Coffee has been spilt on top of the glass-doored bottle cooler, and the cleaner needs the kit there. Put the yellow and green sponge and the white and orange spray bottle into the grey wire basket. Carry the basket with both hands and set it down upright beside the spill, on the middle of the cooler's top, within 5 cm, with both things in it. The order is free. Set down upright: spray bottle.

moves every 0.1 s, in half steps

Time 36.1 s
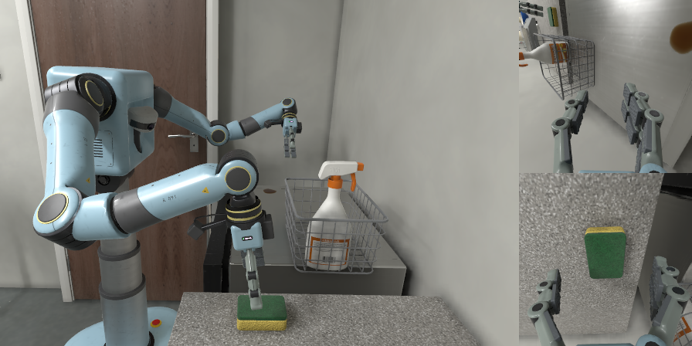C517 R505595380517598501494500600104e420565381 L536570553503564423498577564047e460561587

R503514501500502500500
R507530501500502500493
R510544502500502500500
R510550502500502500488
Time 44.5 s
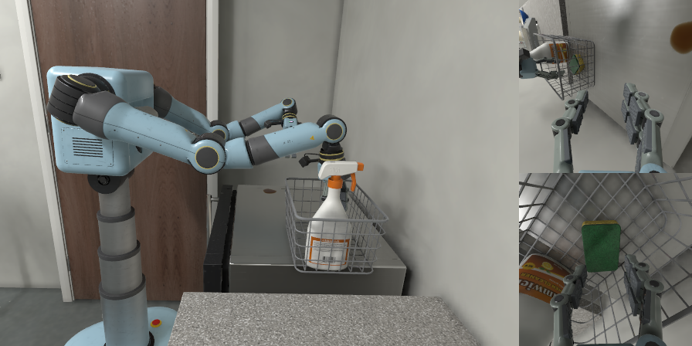C517 R558583455517599501567488573046e472549451 L536570552503564423498577563047e460561586

R535398481497486477500 L500500462497500499500
R556398473497478472500 L500500445
R569394463495474469500 L503500428496500500500
R570394453496472466495 L502500418
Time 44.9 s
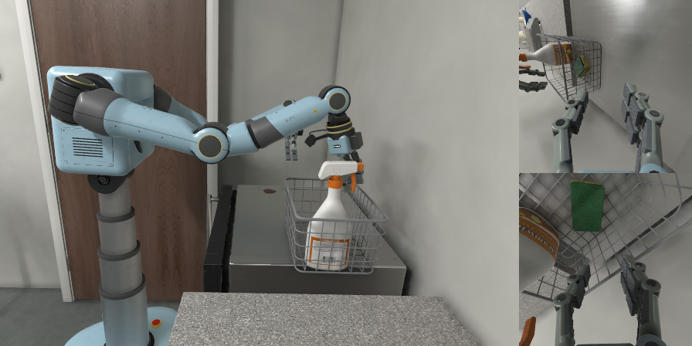C517 R568562450535594501554479582042e475539448 L536570542503562422499578562047e461562580

R565400438496472466500 L501500413496502500500
R556412423496474466500 L501500413496502500500
R540438401498478471500 L501500413496500500500
R522466384502482478500 L502502415496500500500
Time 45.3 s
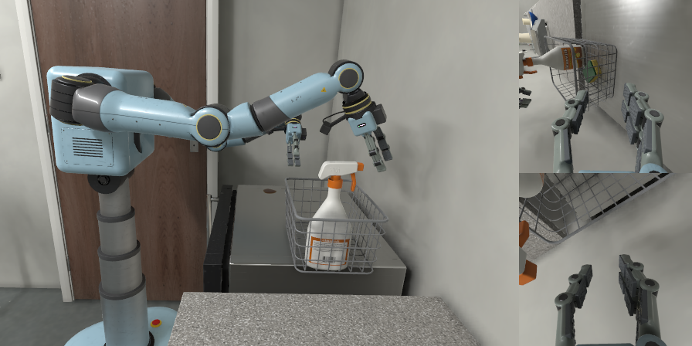C517 R580545435553584507532472590037e476528438 L537570524502560420499580560047e461563569

R501500375504484486500 L502502415496500500500
R484528380505486493500 L502500419
R464556402506484499500 L502502427497500499500
R450574431506480503500 L501502434
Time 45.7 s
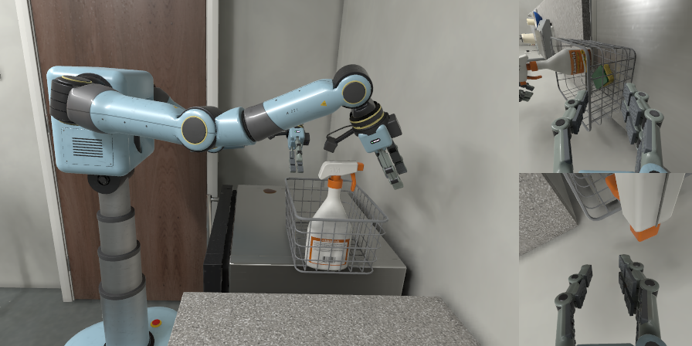C517 R577549411557581517520467592037e472530422 L537571507502558418499582558047e461562559

R443588474505474509500 L499504444
R443588508504470512500 L501502454
R453570527501474511500 L499502469
R468544529500482509500 L499500480
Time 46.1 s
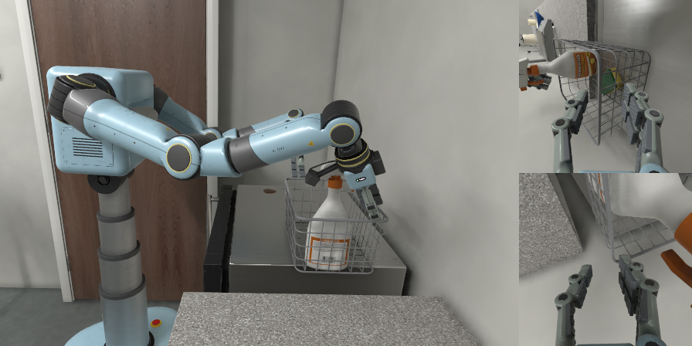C517 R566566410547583528504466594037e467543416 L537572497502557418499582557047e461561553

R483520518 L500500491
R493506508 L501498497
hold
L498498501
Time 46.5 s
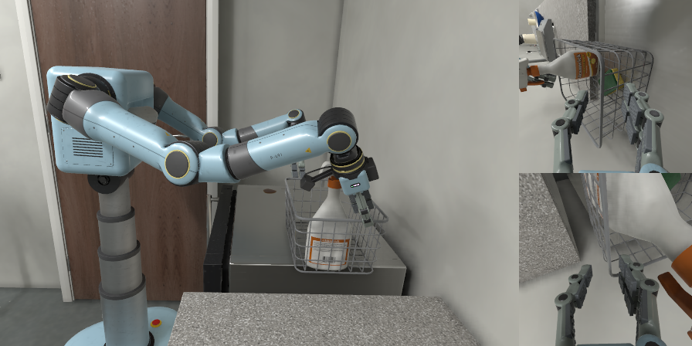C517 R564569412544584530502466594037e466546416 L538572496502557418499582557047e461560552

R500498500
hold
hold
L498498501
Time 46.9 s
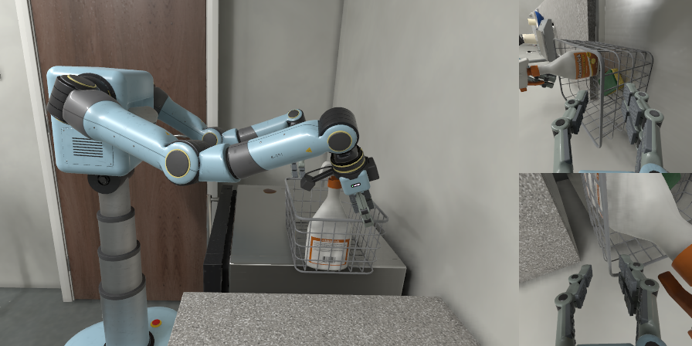C517 R564569412544585530502466594037e466545416 L538572496502557418499582557047e461560552

hold
hold
hold
R501510506 L498506492
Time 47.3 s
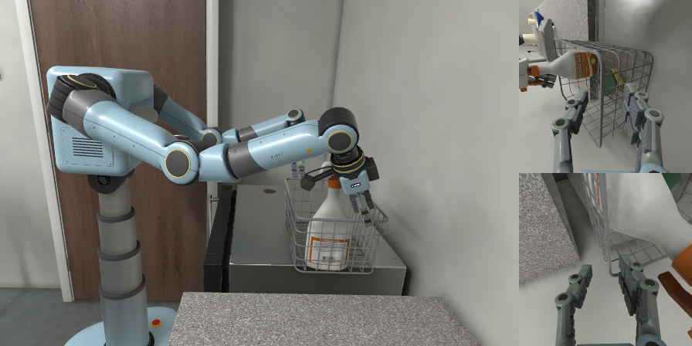C517 R564569412544585530502466594037e466545416 L537572496502557418499582557047e461561552

R502524512500498500496 L497514481500500500497
R503540519 L497522470
R506544520500500500496 L497526465500500500496
R507538517 L497522470
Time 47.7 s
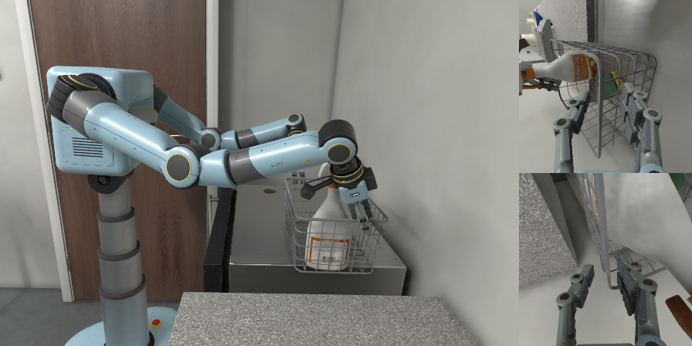C517 R565576415544585530501466594032e466548418 L537576490502557418499582557042e460561549

R506526511500500500468 L498514479500500500460
R503510505 L500506491500498500460
R501502502 L498500496500498500464
hold
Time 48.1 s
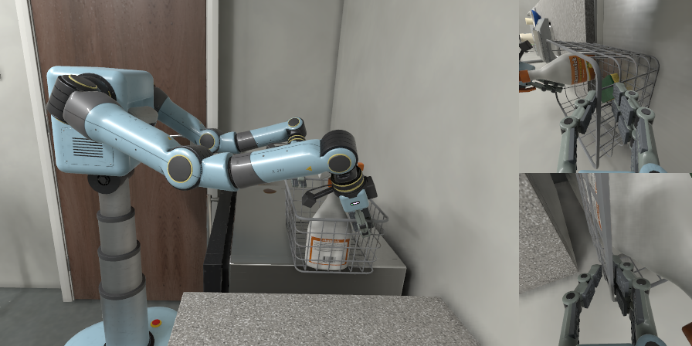C517 R566580416544585530501466594010e466549419 L537579488502558418498582558020e459561547

R498496505502500499500
hold
hold
hold
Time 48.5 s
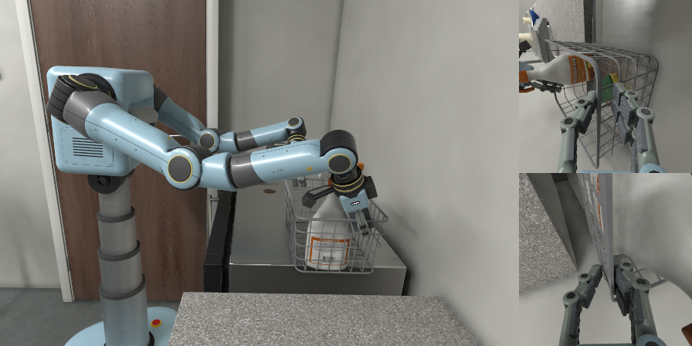C517 R566580416544585530500467594009e466549419 L537578488502559419498581559019e459561547

R499490507 L499490498
R498484508 L497484499
R497474511 L496474502
R497462511 L495466503
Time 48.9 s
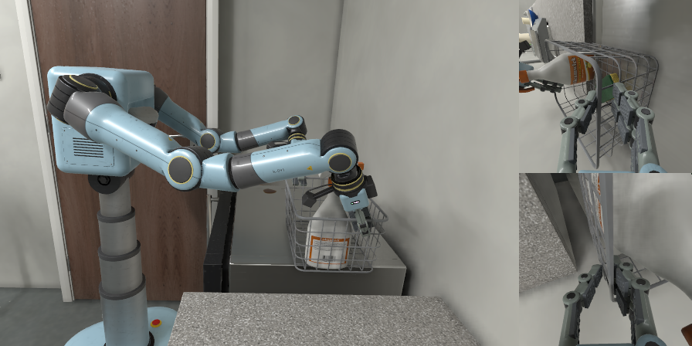C517 R566580416543585530500467594009e466549419 L537577489502559419498581559019e459561547

R497454511 L495462503
R497456511 L495462503
R497464511 L496470502
R498472508 L496476500
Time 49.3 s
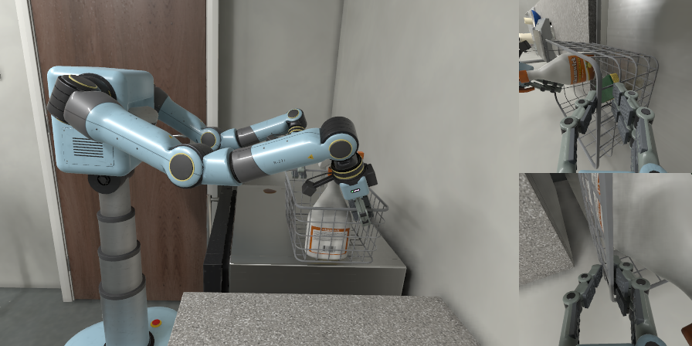C517 R566574418543585530500467594009e467548420 L537571490502559419498581559019e460560548

L496484497
hold
hold
R497480511 L496486500
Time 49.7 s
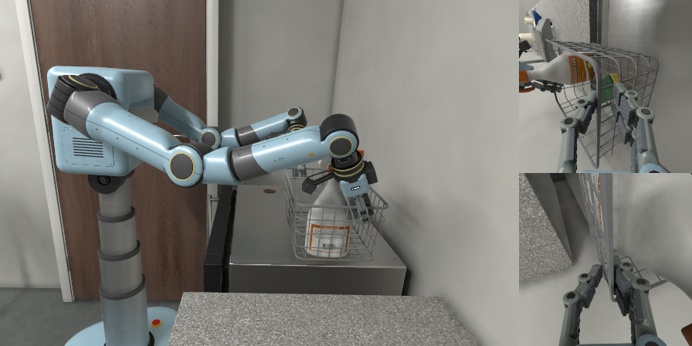C517 R566573418543585530500467594009e467547420 L537571490502559419498581559019e460559548

R495476516 L493482508
R493468526 L491474516
R489464535 L489470526
R487458548 L487464539
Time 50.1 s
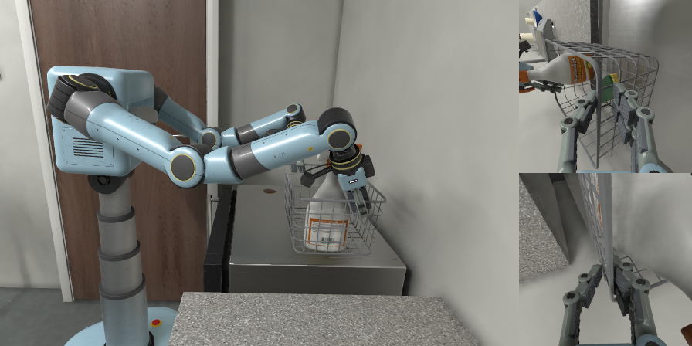C517 R565570422543585530500467594009e467549421 L536567494502559419498581559019e460560549

R484460559 L482466551
R481466571 L478472561
R478474578 L478480569
R478482582 L476488574
